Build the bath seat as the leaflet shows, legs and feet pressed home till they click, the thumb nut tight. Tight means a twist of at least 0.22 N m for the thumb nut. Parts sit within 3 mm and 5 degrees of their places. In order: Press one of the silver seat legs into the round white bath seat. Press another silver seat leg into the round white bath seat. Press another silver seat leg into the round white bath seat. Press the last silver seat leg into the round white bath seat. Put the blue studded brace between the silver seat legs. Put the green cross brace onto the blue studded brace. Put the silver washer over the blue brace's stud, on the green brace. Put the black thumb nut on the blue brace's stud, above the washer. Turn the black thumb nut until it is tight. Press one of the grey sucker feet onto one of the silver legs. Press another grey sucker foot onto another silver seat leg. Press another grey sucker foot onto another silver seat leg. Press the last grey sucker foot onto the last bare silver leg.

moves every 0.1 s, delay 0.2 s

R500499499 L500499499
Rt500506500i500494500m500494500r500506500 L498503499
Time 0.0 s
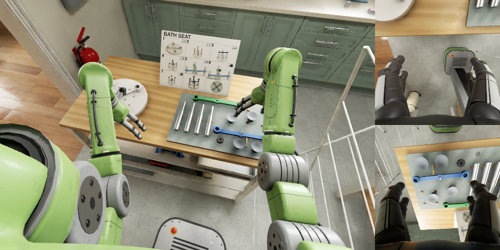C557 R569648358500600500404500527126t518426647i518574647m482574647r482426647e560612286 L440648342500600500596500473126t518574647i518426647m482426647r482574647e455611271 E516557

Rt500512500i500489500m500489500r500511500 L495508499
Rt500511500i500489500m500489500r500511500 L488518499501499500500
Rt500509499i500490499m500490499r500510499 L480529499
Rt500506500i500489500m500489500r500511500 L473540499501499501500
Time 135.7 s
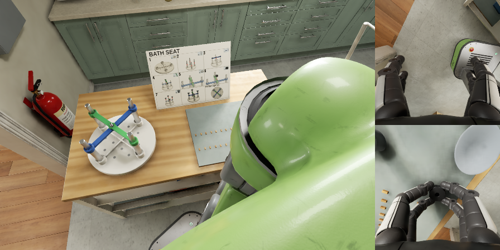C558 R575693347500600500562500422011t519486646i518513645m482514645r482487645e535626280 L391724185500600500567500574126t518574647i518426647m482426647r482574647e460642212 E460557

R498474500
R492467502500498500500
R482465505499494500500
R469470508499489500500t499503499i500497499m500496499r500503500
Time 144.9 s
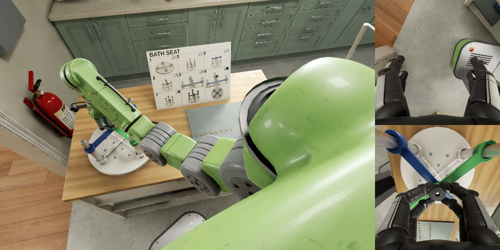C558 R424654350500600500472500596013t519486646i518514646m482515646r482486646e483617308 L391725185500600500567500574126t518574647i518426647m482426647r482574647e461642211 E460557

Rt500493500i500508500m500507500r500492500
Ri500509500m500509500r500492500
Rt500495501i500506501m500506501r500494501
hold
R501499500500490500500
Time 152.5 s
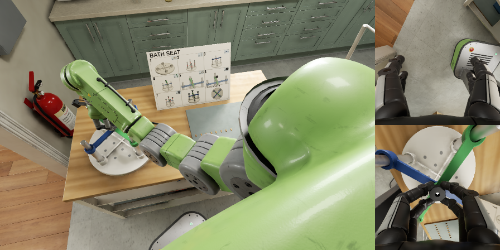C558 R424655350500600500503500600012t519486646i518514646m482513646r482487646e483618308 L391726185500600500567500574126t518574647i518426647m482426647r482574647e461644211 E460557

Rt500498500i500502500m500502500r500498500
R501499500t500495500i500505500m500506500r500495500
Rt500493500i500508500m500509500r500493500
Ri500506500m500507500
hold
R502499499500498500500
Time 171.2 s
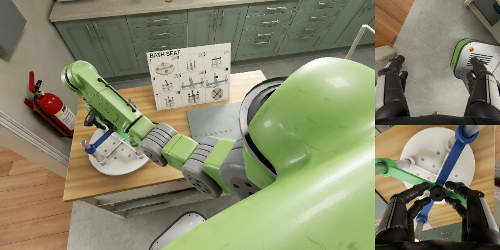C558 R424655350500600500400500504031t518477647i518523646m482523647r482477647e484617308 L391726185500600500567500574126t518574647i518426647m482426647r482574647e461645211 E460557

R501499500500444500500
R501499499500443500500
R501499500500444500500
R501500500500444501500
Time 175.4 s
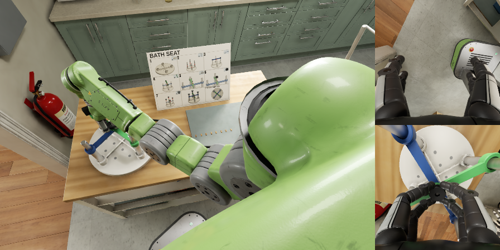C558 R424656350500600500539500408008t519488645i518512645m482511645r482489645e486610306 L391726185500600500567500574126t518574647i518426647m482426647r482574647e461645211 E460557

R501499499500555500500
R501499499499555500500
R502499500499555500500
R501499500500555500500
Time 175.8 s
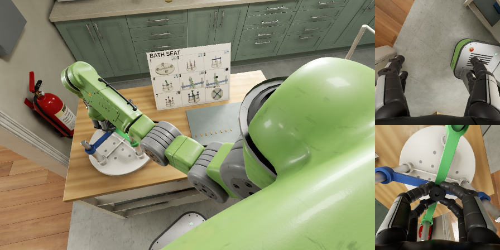C558 R424656350500600500461500408008t519488645i518512645m482510645r482489645e485613307 L391726185500600500567500574126t518574647i518426647m482426647r482574647e461645211 E460557

R501499499500555500500
R501499499500556500500
R502499499500556500500
R501499499500555500500
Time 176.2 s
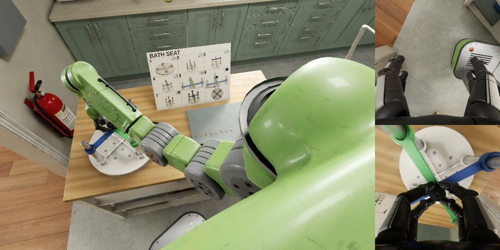C558 R424656350500600500404500473008t519488645i518512645m482510645r482489645e484617307 L391726185500600500567500574126t518574647i518426647m482426647r482574647e461645211 E460557

R501499499500548500500
R501499499500541500500t499510496i501486494m501488495r501512495
R501499499500537501500t499509496i501486494m501488495r501511495
R501499499500535501500t499511495i501484493m501486494r501514494
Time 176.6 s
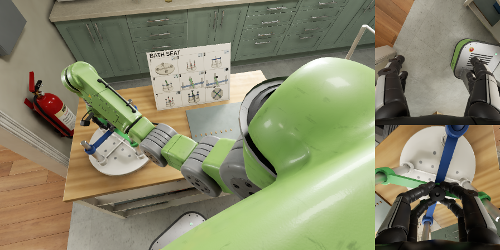C558 R424656350500600500407500538008t519488646i518512645m482511645r482490645e484618308 L391726185500600500567500574126t518574647i518426647m482426647r482574647e461645211 E460557

R501499499500528500500t499513494i501482492m501483492r501516493
R501499499500519500500t499515493i501480491m501481491r501518492
R501499499500513500500i501480491m501481491r501518492
R501499499500512500500i501480491m501481491r501517492
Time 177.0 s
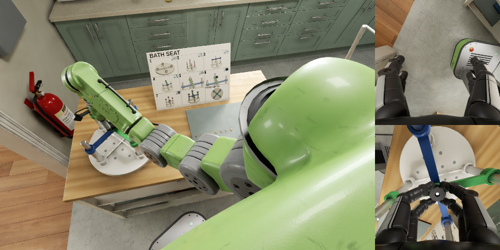C558 R424656350500600500435500576008t518488646i518512645m482511646r482490645e483619308 L391726185500600500567500574126t518574647i518426647m482426647r482574647e461645211 E460557

R501499499500513500500i501480491m501481491r501517492
R501499499500513500500i501480491m501481491r501517492
R501499499500512500500i501480491m501481491r501517492
R501499499500512501500i501480491m501481491r501517492
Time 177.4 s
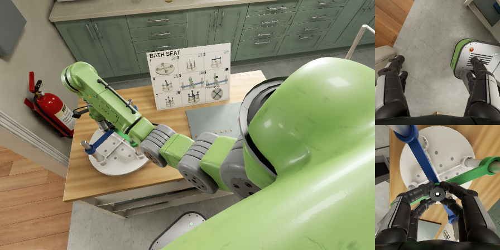C558 R424656350500600500450500587008t518488646i518512646m482511646r482490645e483619308 L391726185500600500567500574126t518574647i518426647m482426647r482574647e461645211 E460557

R501499499500513501500i501481491m501481491r501517492
R501499499500513500500i501481491m501481491r501517492
R501499499500513500500i501481490m501481491r501517492
R501499499500513500500i501481490m501481491r501517492
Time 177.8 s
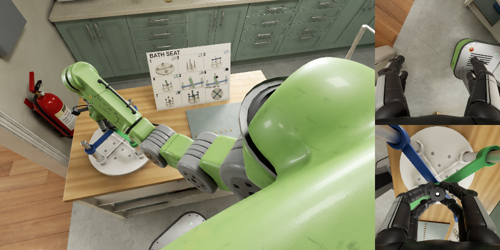C558 R424656350500600500465500594008t518488646i518512646m482511646r482490645e483620308 L391726185500600500567500574126t518574647i518426647m482426647r482574647e461645211 E460557

R501499499500513500500i501481491m501481491r501517492
R501499499500514500500i501481491m501480491r501517492
R501499499500514500500i501481491m501480491r501516493
R501499499500513500500i501480490m501480490r501516492
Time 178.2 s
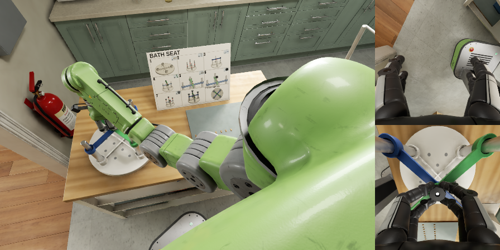C558 R424656350500600500482500598008t518488646i518512646m482511646r482490645e483620308 L391726185500600500567500574126t518574647i518426647m482426647r482574647e461645211 E460557

R501499499500513500500i501480490m501480490r501516492
R501499499500513500500i501480490m501481490r501514493
R501499500500509500500i501480490m501481491r501513494
R501499500500505500500i501480490m501482492r501512494
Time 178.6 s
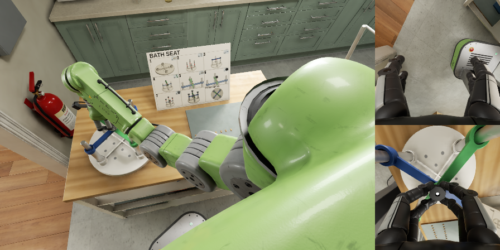C558 R424656350500600500501500600010t518487646i518512646m482511645r482492645e483621308 L391726185500600500567500574126t518574647i518426647m482426647r482574647e461645211 E460557

Ri501480490m501482492r501512494
Ri501480490m501483492r501512494
Ri501480490m501483492r501512494
Ri501480490m501483492r501512494
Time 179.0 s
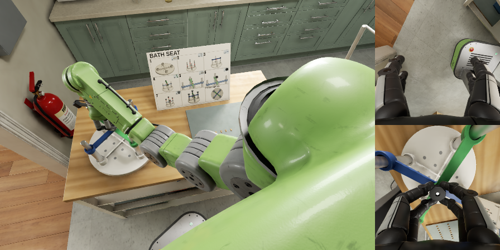C558 R424656350500600500506500600010t518486646i518512646m482510645r482492645e483621308 L391726185500600500567500574126t518574647i518426647m482426647r482574647e461645212 E460557

Ri501480490m501483492r501512494
Ri501480490m501483492r501512494
Rt500517492i501480490m501483492r501512494
Ri501480490m501483492r501512494
Rt500514494i501484493m501486494r501510496
Rt500505498i500494498m500495498r500504499
Rt500499500i500501500m500501500r500499500
Rt500499500i500501500m500501500
Rt500499500i500501500m500501500r500498500
Rt500499500i500502500m500502500r500497500
R500499499t500496500i500505500m500506500r500493500
Rt500490499i500512500m500512500r500484501
Rt500490499i500513500r500480501
Rt500495500i500508500m500507501r500484501
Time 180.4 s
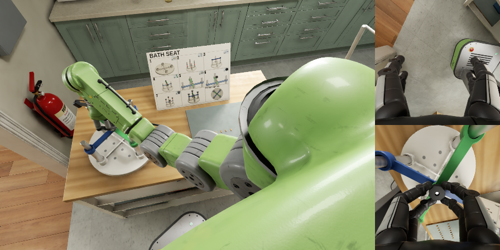C558 R424656350500600500507500600018t518482647i518516646m482514646r482490645e483621308 L391726185500600500567500574126t518574647i518426647m482426647r482574647e461645211 E460557

Rt500500501i500502501r500496501
Rr500502501
Ri500498500
Rt500501500r500502500
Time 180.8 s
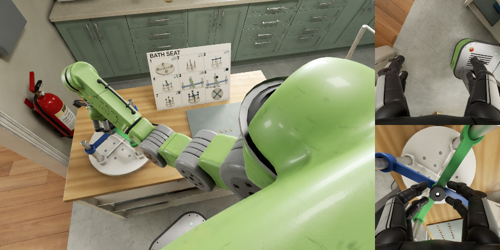C558 R424656350500600500507500600037t518473646i518527646m482524646r482472646e483620308 L391726185500600500567500574126t518574647i518426647m482426647r482574647e462645212 E460557

hold
hold
R501496500500497500500
R502493500500493500500
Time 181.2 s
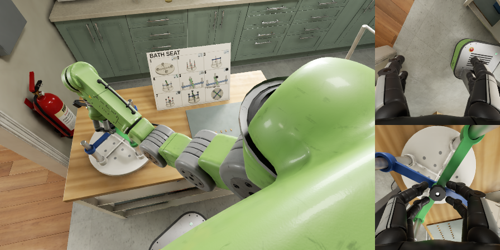C558 R424656350500600500507500600034t518475647i518525646m482525647r482475647e483620308 L391726185500600500567500574126t518574647i518426647m482426647r482574647e461645211 E460557

R502486499500485500500
R502481499500478500500
R502474500500472500500
R503472500500469500500
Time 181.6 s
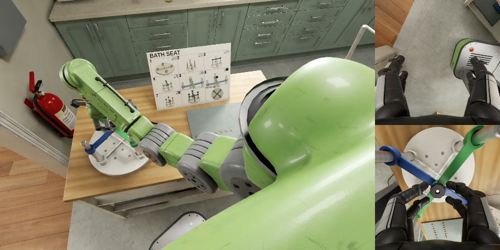C558 R424652350500600500492500600034t518475647i518525646m482525647r482475647e483619308 L391726185500600500567500574126t518574647i518426647m482426647r482574647e461645211 E460557

R509474502501472501500
R518479505502477501500t500498500i500502500m500502500r500498500e514478497 Le500501500
R532487509502485501500t500493500i500508500m500508500r500493500e525485494 Le500502500
R544495512503493502500t500487500i500513500m500513500r500487500e534493492 Le500502500
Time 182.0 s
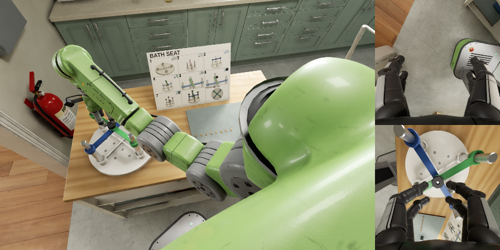C558 R426642350499600501453499588034t518475647i518525646m482525647r482475647e484609308 L391726185500600500567500574126t518574647i518426647m482426647r482574647e462645212 E460557

R554503513503499502500t500487500i500514500m500514500r500486500e540500489 Le500502500
R560507513502503501500e541502487 Le500501499
R562511513501504500500e538507488
R562513512501505499500e534510488
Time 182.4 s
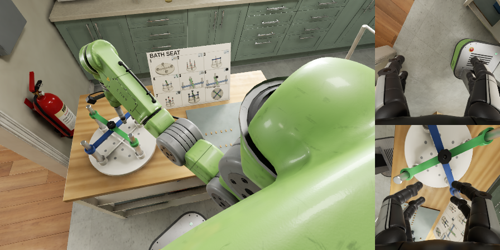C558 R444641355496600505445494583060t518462647i518538647m482538647r482462647e497606304 L391726185500600500567500574126t518574647i518426647m482426647r482574647e462646212 E460557

R561514512501505499500e531511488
R561514511501505499500
R562514511501505499500
R562514511500505498500
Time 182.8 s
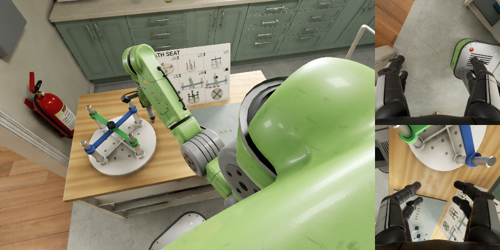C558 R472647361496600506451493587065t518460647i518541646m482541647r482459647e516611297 L391726185500600500567500574126t518574647i518426647m482426647r482574647e461646212 E460557

R562514511500505498500
R562514511501505499500
R562514511501505499500
R562514511501505499500e514505495
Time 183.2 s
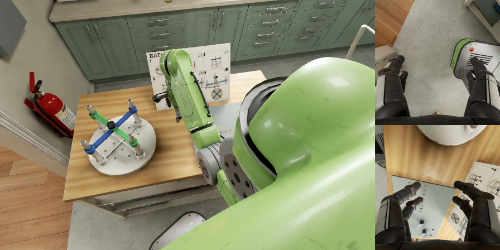C558 R494652365497600507455493589065t518460647i518541646m482541647r482459647e523614294 L391726185500600500567500574126t518574647i518426647m482426647r482574647e461646212 E460557

R562513511501505499500e513504498
R562514510501505499500e512504499
R562515510501506499500e511505502
R562514510501507499500 Le499498500
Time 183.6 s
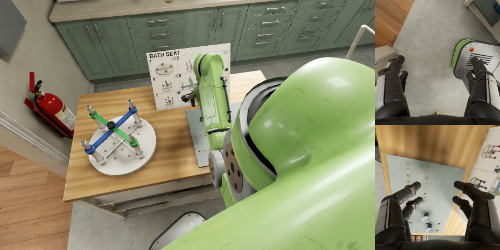C558 R523659370498600508462492592065t518460647i518541646m482541647r482459647e530617291 L391726185500600500567500574126t518574647i518426647m482426647r482574647e461646212 E460557

R562514510501507500500
R562514509501507500500e514508512
R562515509501508500500 Le500500500
R562515509501508500500
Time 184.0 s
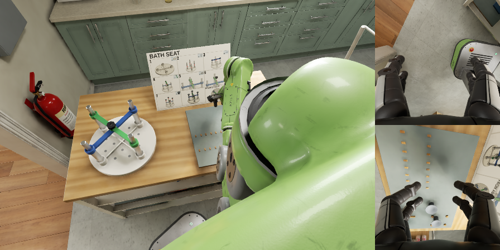C558 R545665374498600509469491595065t518460647i518541646m482541647r482459647e534618294 L391727185500600500567500574126t518574647i518426647m482426647r482574647e461646212 E460557

R561514509502508500500
R559516508502508500500
R549515507501507499500
R538515506501505499500
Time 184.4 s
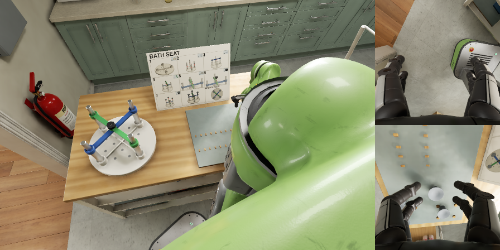C558 R570672378497599510480490597065t518460647i518541646m482541647r482459647e542620300 L391727185500600500567500574126t518574647i518426647m482426647r482574647e461646211 E460557

R523513503501503499500
R511509501
R504504500
hold
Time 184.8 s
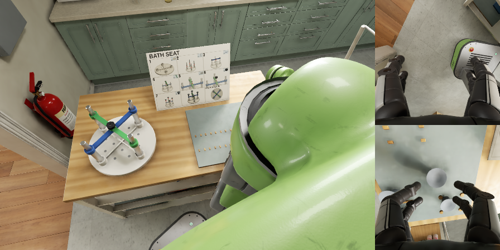C558 R583678380498599510485490598065t518460647i518541646m482541647r482459647e548621305 L391727185500600500567500574126t518574647i518426647m482426647r482574647e460646211 E460557

hold
hold
hold
hold
R499500499
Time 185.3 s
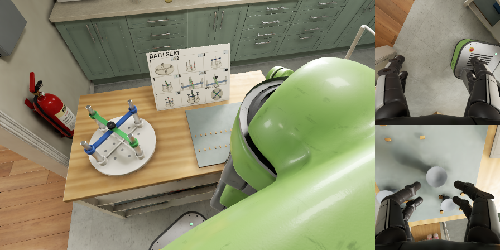C558 R584678380498599511486489598065t518460647i518541646m482541647r482459647e549621305 L391727185500600500567500574126t518574647i518426647m482426647r482574647e461646211 E460557

hold
R499500499
hold
hold
hold
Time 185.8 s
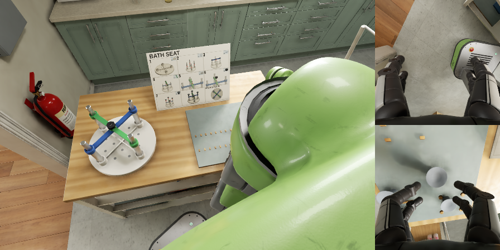C558 R583679380499599511486489598065t518460647i518541646m482541647r482459647e548621305 L391727185500600500567500574126t518574647i518426647m482426647r482574647e461646211 E460557

R500502500e500506501 Le502507501
R499506500
R499513500
R499517501
R499522500
R500523500
